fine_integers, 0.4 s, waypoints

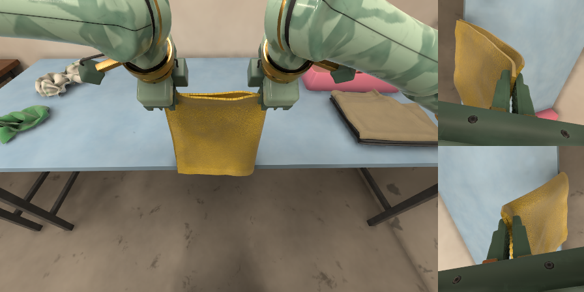R 508 -94 257, 54 -1 -84, -84 -2 -54, 6. L 506 97 257, 53 1 -85, 85 1 53, 5. Base. Head 0 50. Camera 179 0 486, 64 0 -77, 0 -100 0
50799,-9441,25719,-19148,18909,-5693,629,50648,9749,25704,18925,19224,5608,525,0,0,0,-16,8719

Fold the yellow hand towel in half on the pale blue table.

55257,-9450,25209,-19375,19136,-5394,566,55075,9877,25197,19168,19453,5305,0,8,-6,-1,-16,8717
